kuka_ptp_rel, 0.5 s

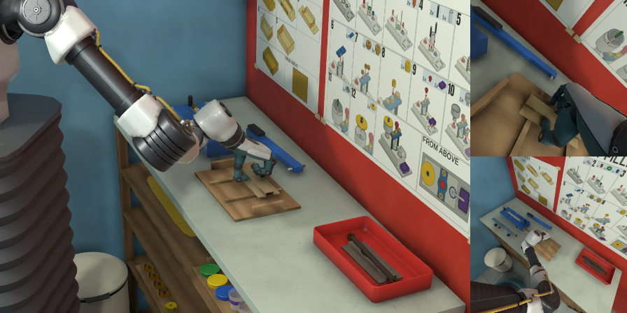R joints -22 46 97 4 -59 79, 327 -550 15, 2 -3 -100, 54 -84 4, 20, tips 16 23 106, 17 72 108, 6 44 74, -10 40 66, -21 39 59. Torso joints 431. Base. Camera -1344 -776 859, 90 15 -42, 16 -99 0

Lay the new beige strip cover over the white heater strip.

GRIP(11.1)
SET_thumb({thumb_x 1.0, thumb_y 4.3, thumb_z -0.3})
SET_index({index_x 1.2, index_y -9.3, index_z 0.1})
